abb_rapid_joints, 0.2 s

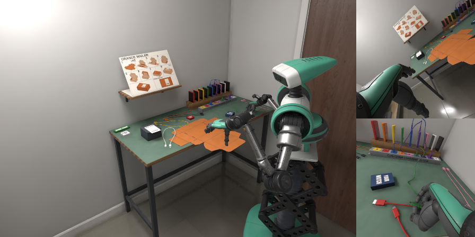R joints -4 20 55 105 37 -74 16, 360 -599 869, 33 25 -91, 62 -79 1, 2, tips 18 35 106, 18 59 108, 6 44 68, -10 41 61, -22 40 55. L joints 7 48 45 132 85 -96 -6, 370 341 1129, 24 -13 -96, -84 46 -27, 96, tips 15 12 123, 21 -106 124, 4 -106 125, -13 -107 122, -28 -104 102. Torso joints 273. Base. Camera 82 1456 1763, 38 -83 -42, -92 -40 -4
T_ROB_R: MoveAbsJ [-4.0,20.3,54.5,105.0,37.0,-73.6,15.8], vmax, fine, tool0;
T_ROB_R: g_MoveTo 1.9;
T_ROB_R: Set_thumb [17.6,34.6,106.4];
T_ROB_R: Set_index [18.1,59.0,108.3];
T_ROB_R: Set_middle [6.2,43.9,68.4];
T_ROB_R: Set_ring [-9.7,40.9,61.0];
T_ROB_R: Set_little [-21.7,39.8,55.3];
T_ROB_L: MoveAbsJ [7.1,47.8,44.6,132.2,85.1,-96.3,-6.3], vmax, fine, tool0;
T_ROB_L: g_MoveTo 96.0;
T_ROB_L: Set_thumb [15.1,12.0,123.1];
T_ROB_L: Set_index [21.1,-105.7,124.2];
T_ROB_L: Set_middle [4.0,-106.2,125.3];
T_ROB_L: Set_ring [-12.5,-106.9,121.5];
T_ROB_L: Set_little [-28.1,-104.4,102.2];
Set_torso [272.9];
Set_base [0.0,0.0,0.0];

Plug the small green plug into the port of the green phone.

T_ROB_R: MoveAbsJ [-3.5,16.9,52.9,109.2,29.3,-73.3,23.4], vmax, fine, tool0;
T_ROB_R: g_MoveTo 0.2;
T_ROB_R: Set_thumb [17.8,36.7,105.6];
T_ROB_R: Set_index [18.3,57.3,107.5];
T_ROB_R: Set_middle [6.1,44.1,69.1];
T_ROB_R: Set_ring [-9.8,41.0,61.7];
T_ROB_R: Set_little [-21.4,39.8,55.3];
